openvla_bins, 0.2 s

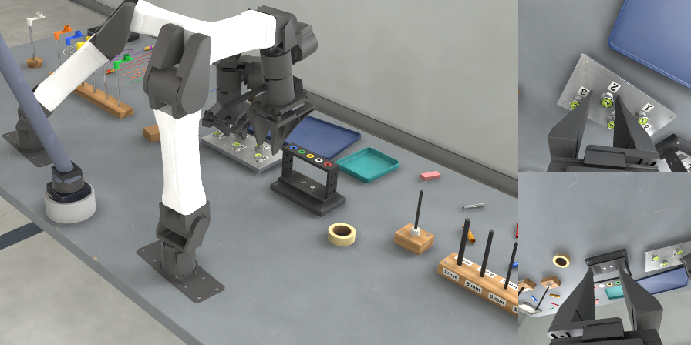R 15 -54 1512, 10 80 60, -64 -41 65, 42. L -54 -93 1836, -3 84 53, 92 24 -33, 40. Camera 885, 3 -86 -51

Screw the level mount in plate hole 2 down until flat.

128 128 128 128 128 128 143 130 126 129 128 130 128 136
